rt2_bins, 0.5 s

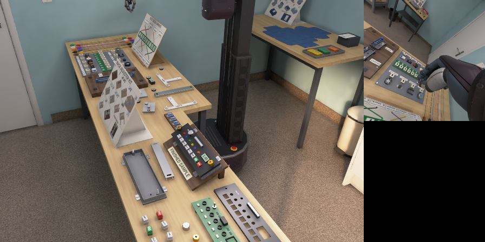R 515 -361 1138, 0 0 -100, 100 0 0, 1, tips 13 32 104, 21 43 105, 6 48 106, -8 34 48, -17 32 45. Base. Camera 765 1860 1707, -22 -80 -55, -96 26 0

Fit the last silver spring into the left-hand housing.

0 129 128 127 128 128 128 255 128 128 128 128 128 128 128 128 128 128 128 128 128 128 128 207 105 183
